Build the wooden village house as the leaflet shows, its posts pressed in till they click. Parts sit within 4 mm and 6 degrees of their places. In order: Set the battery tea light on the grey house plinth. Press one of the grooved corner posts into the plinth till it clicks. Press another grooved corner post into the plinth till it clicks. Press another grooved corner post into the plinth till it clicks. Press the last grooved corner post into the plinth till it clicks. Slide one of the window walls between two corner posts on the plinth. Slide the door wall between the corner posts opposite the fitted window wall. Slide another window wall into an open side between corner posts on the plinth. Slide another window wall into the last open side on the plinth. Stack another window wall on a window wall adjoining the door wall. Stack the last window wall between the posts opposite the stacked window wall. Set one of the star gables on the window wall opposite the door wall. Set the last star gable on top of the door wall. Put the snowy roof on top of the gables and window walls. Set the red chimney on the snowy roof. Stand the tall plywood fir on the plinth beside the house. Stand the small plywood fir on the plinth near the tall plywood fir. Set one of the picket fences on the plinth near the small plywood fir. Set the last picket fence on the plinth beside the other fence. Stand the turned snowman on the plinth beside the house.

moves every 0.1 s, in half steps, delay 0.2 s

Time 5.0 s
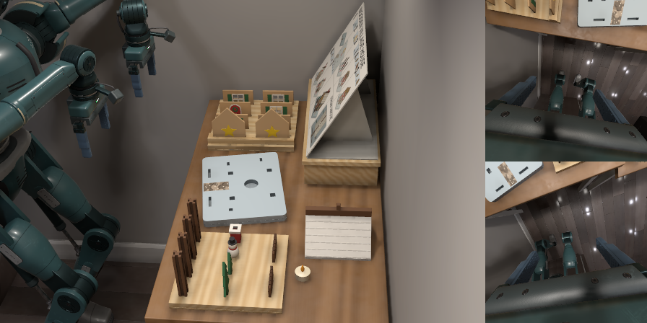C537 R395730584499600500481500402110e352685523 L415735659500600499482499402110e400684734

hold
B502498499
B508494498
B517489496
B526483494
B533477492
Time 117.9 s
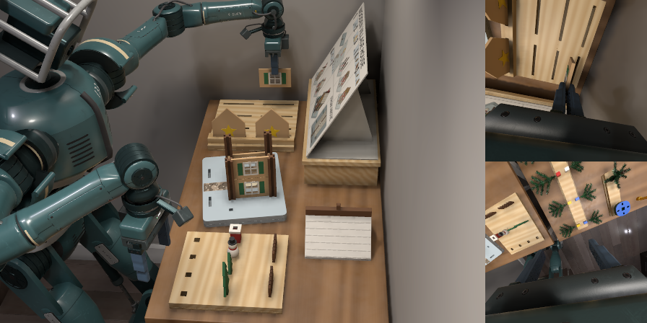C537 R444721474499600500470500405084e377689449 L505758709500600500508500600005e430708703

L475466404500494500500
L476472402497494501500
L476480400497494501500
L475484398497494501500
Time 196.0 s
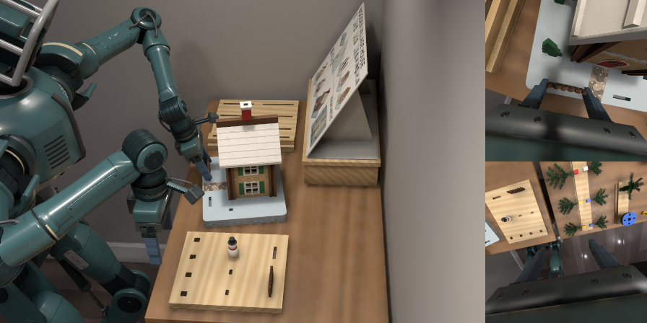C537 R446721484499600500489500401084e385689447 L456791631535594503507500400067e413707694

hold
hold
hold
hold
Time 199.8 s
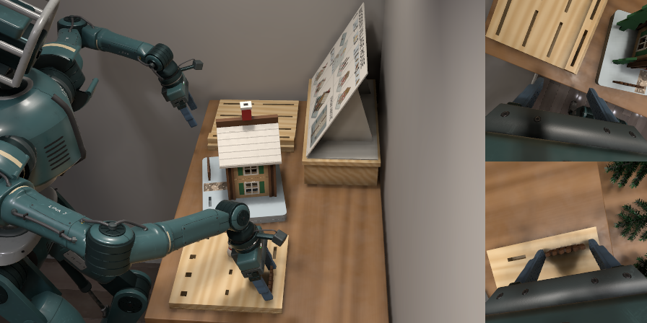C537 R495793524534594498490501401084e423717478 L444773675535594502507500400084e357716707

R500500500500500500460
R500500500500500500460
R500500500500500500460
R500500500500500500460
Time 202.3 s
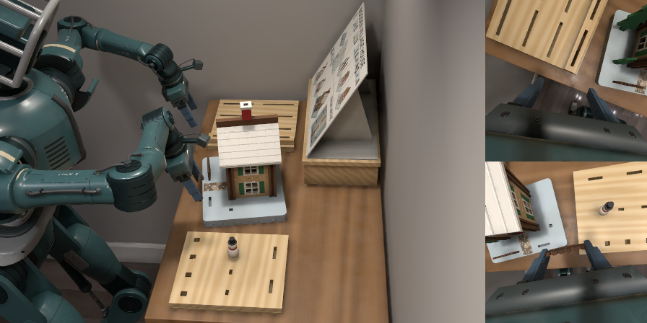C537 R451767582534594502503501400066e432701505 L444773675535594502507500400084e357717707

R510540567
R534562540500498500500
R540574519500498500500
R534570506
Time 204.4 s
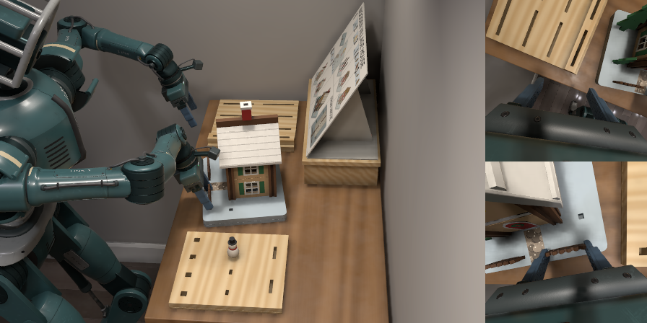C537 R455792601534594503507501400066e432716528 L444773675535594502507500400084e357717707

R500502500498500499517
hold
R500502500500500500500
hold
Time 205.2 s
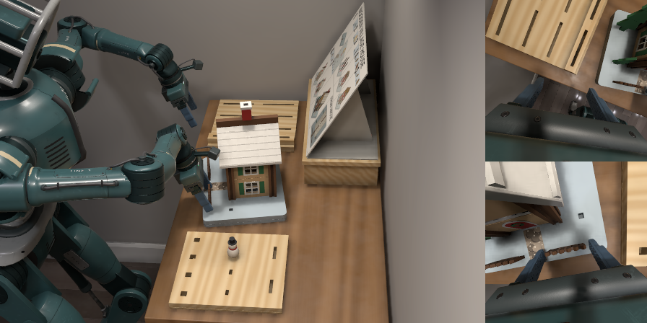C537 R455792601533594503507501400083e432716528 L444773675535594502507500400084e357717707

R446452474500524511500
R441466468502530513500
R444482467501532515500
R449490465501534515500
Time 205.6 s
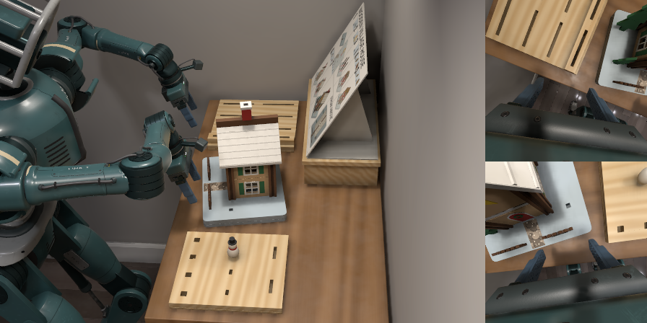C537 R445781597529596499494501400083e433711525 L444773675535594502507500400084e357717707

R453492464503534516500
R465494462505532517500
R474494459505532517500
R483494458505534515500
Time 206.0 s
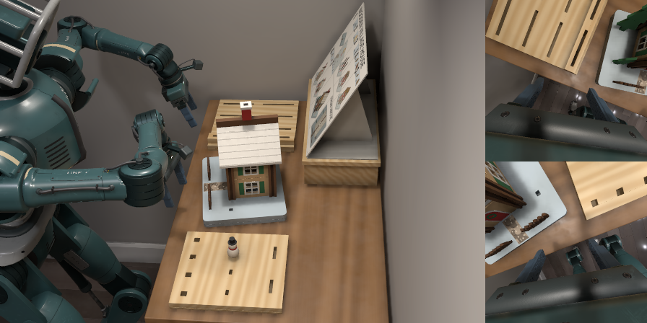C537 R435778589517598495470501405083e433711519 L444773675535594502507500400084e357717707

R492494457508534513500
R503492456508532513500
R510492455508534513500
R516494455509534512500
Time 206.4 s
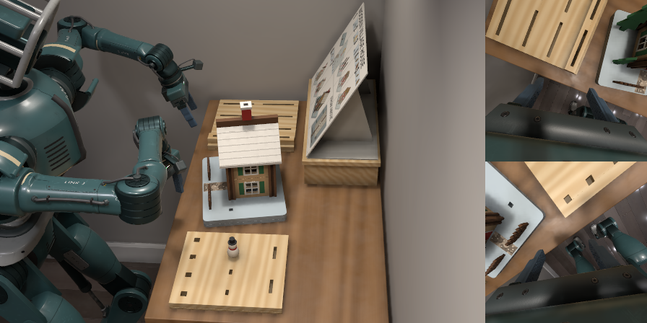C537 R432777580505600498447501415083e433712509 L444773675535594502507500400084e357717707

R523494453510534512500
R530492453510532512500
R533490456511532510500
R535492462512532509500
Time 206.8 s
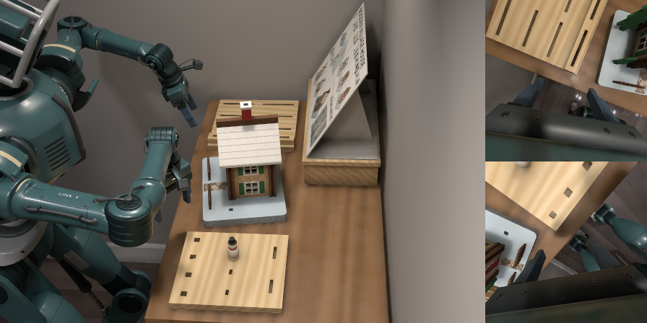C537 R436775570496600505427500431083e430714495 L444773675535594502507500400084e357717707

R538492465514534509500
R542492466514534509500
R545492469512534507500
R546492472513532505500
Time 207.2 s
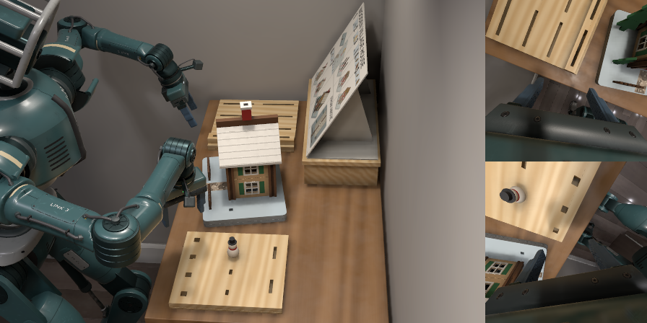C537 R444773562491598516413499452083e426716483 L444773675535594502507500400084e357717707

R549492477515532505500
R554492479516534504500
R556492480514534503500
R556496480514532503500
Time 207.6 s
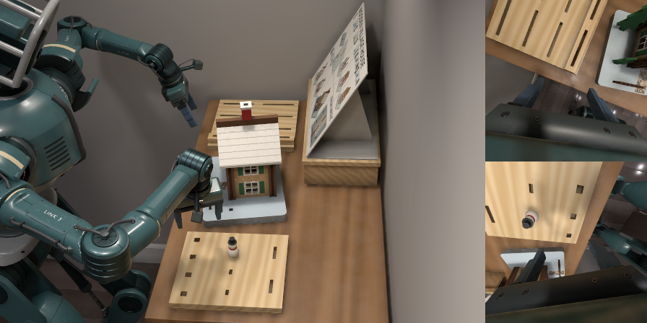C537 R454771556492596528403499475083e422718476 L444773675535594502507500400084e357717707

R555500482515532501500
R551510482515530499500
R546520485513526498500
R531530490509518499500
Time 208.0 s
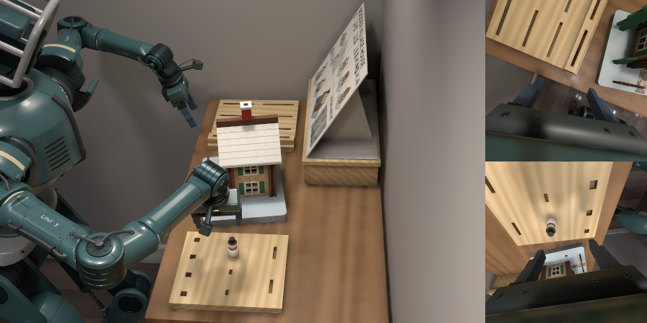C537 R467771552499592539400499499083e419720473 L444773675535594502507500400084e357717707

R514530497503508499500
R504520499
hold
R500500500500500500500
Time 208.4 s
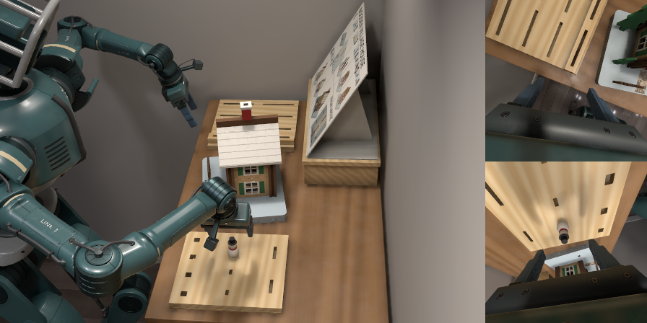C537 R472777550504590544401499510083e418724472 L444773675535594502507500400084e357717707

hold
R500504500500500500460
R497522501500502500460
R497542501500502500460
R499546502500500500465
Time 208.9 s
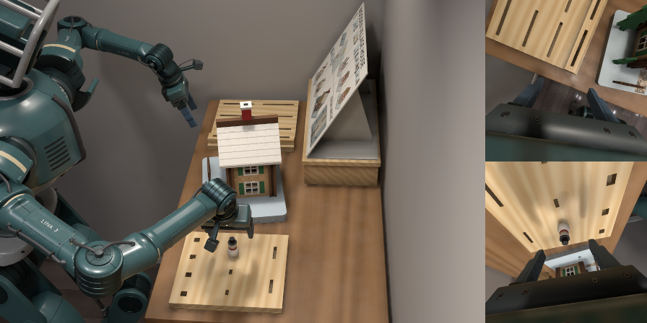C537 R472778550504590544401499510079e418724473 L444773675535594502507500400084e357717707

R502536501
R500520500
hold
hold
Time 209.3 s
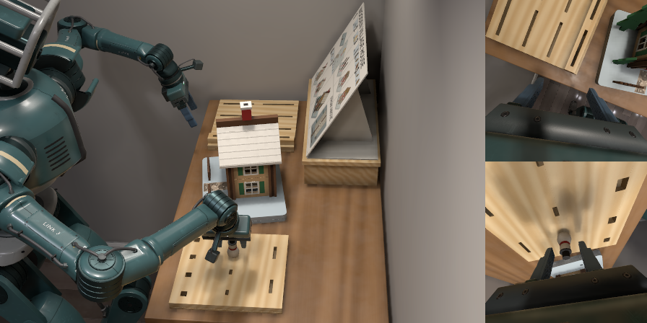C537 R472786551504590544401499511048e417728474 L444773675535594502507500400084e357717707

hold
R500500500
hold
hold
R500500500500500500460
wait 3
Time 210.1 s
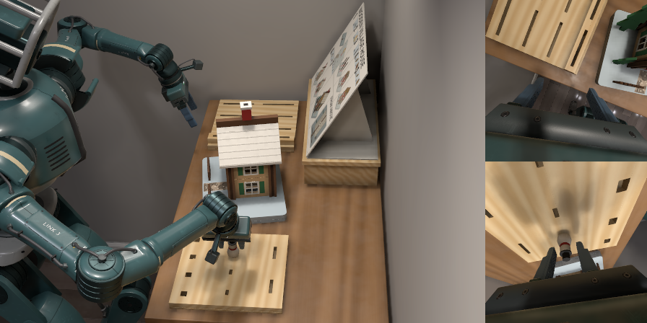C537 R472786551504590544401499511034e417728474 L444773675535594502507500400084e357717707

hold
hold
R500488500
R500466500
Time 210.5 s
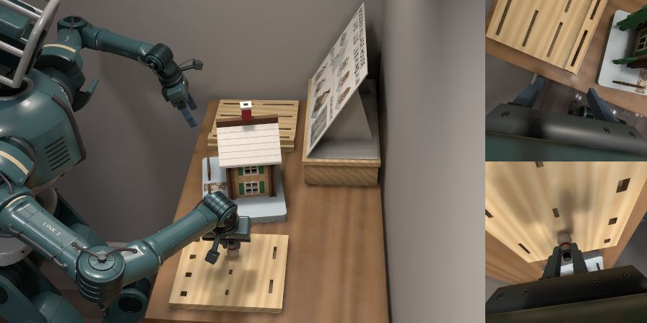C537 R472786551504590544401499511019e417728474 L444773675535594502507500400084e357717707

R499450515500498500500
R498448540500494500500
R496460564499490502500
R496474582500488500500
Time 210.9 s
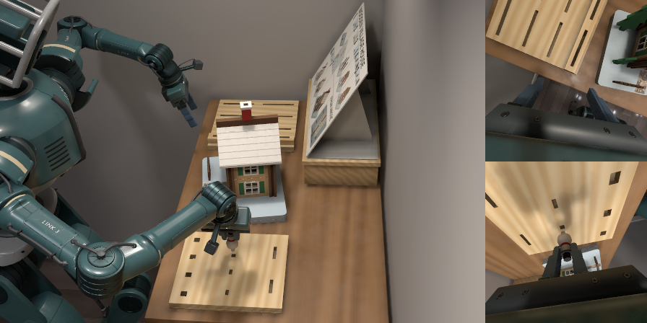C537 R472779553504590544400499509019e418726473 L444773675535594502507500400084e357717707

R495488590500488500500
R497498592502488501500
R495508585502488501500
R495518573500490500500
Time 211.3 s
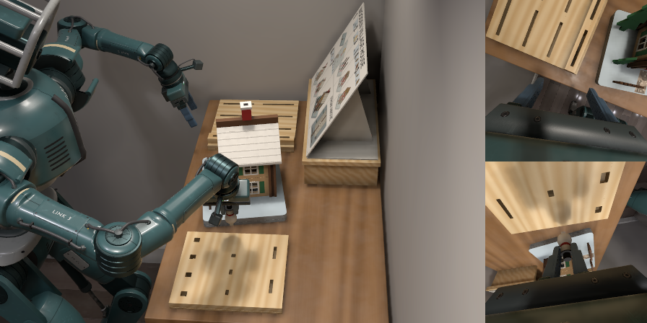C537 R471774570499590544400499501019e425724485 L444773675535594502507500400084e357717707

R497524554501494498500
R498526535
R500520517
R500508506
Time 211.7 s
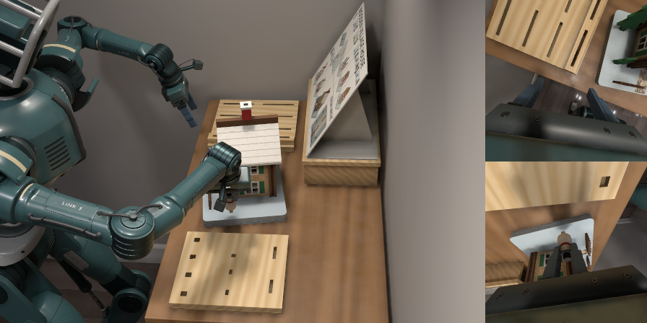C537 R470778585496590544400499494019e429725498 L444773675535594502507500400084e357717707

R499502502
hold
hold
R499500515499498502500
R497500531497498503500
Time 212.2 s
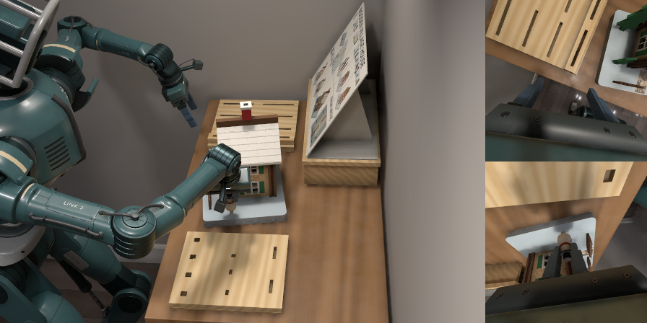C537 R470780586497590544400499494019e429727500 L444773675535594502507500400084e357717707

R497502533497498503500
R498504523
R498506510
R499508504
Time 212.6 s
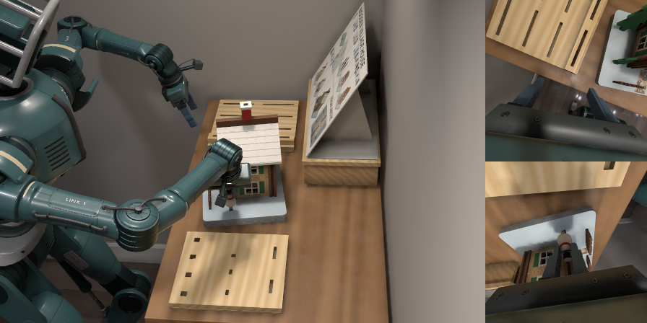C537 R470780591495590543400497493019e430726505 L444773675535594502507500400084e357717707

R500512500
R500516500
R500520500
R500520500
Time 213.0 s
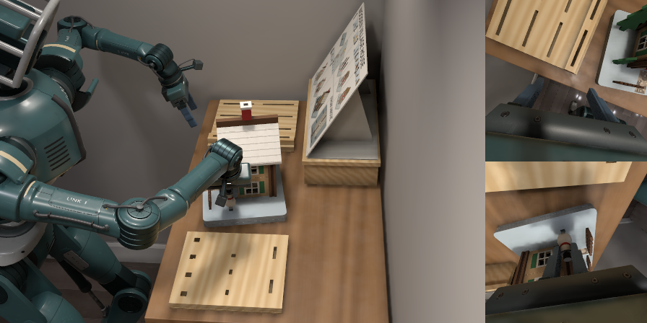C537 R470782592494590543400497493019e430727507 L444773675535594502507500400084e357717707

R500512500
hold
hold
R500502500500500500520
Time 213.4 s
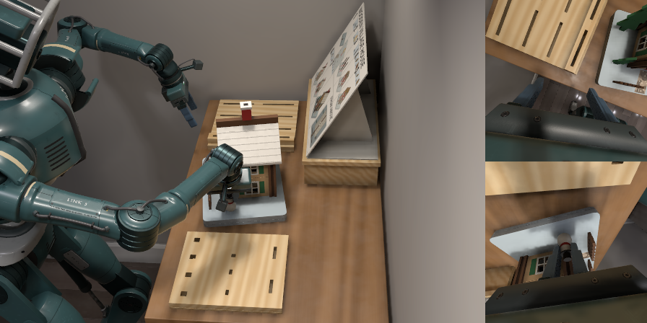C537 R469785592494590543400497493019e430729507 L444773675535594502507500400084e357717707

hold
hold
hold
hold
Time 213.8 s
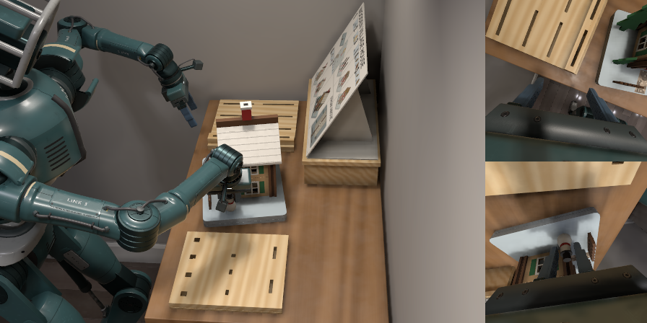C537 R469786592494590543400497493034e430729507 L444773675535594502507500400084e357717707

hold
R500488494
R500468481
R501454462
R496454446
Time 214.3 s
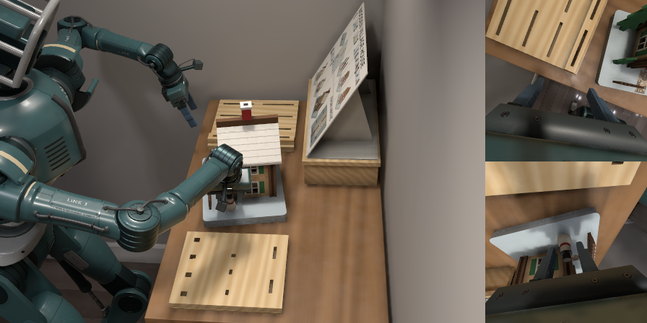C537 R469786592494590543400497493039e430729507 L444773675535594502507500400084e357717707

R492462427
R489472413
R488480411
R487486419
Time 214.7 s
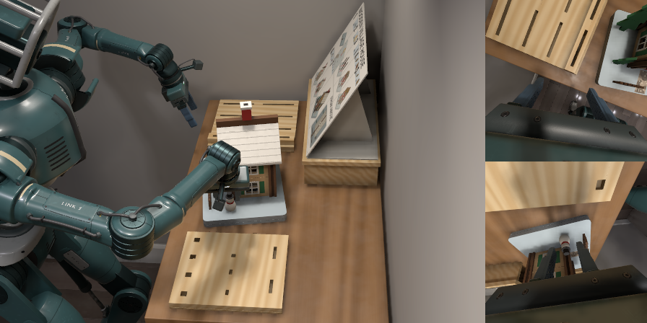C537 R469776581495590543400497493039e429725495 L444773675535594502507500400084e357717707

R490494435
R492502452
R497504473
R500502489
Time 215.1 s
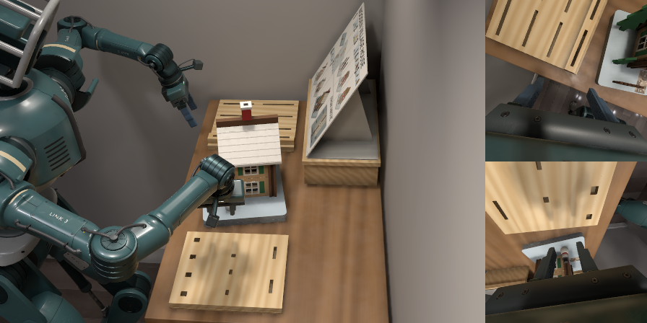C537 R466772563495590543400498493039e423723480 L444773675535594502507500400084e357717707

hold
hold
hold
hold
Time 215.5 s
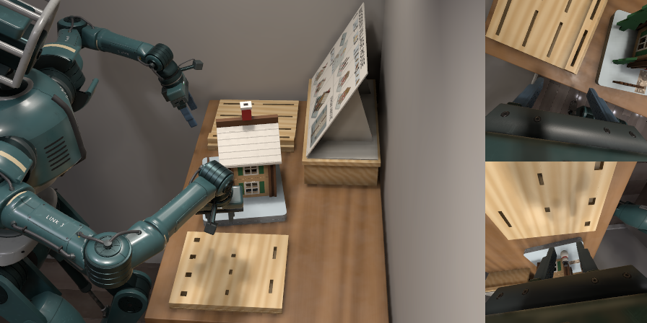C537 R466773560494590543400497493039e421724478 L444773675535594502507500400084e357717707

hold
hold
hold
hold
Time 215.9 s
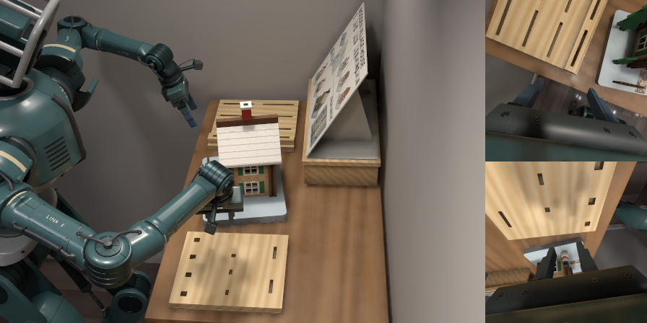C537 R466773560494590543400497493039e421724478 L444773675535594502507500400084e357717707

hold
hold
hold
hold
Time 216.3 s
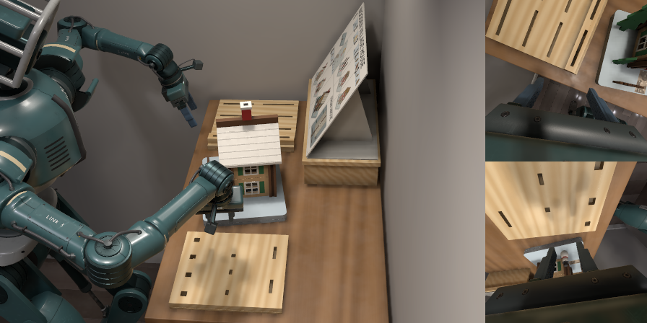C537 R466773560494590543400497493039e421723478 L444773675535594502507500400084e357717707

done
